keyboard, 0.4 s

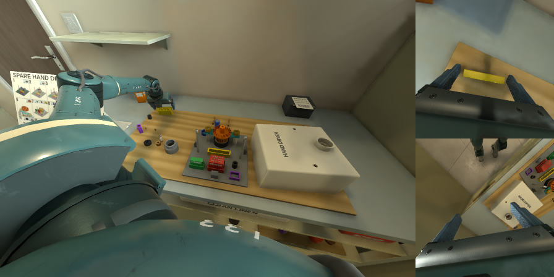R 347 52 92, 0 100 0, -74 0 67, 110. L -259 426 729, 0 87 50, 100 0 1, 103. Base. Head 42 43. Camera 486, 0 68 73, 100 0 0

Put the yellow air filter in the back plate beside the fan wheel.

L> f5 x26
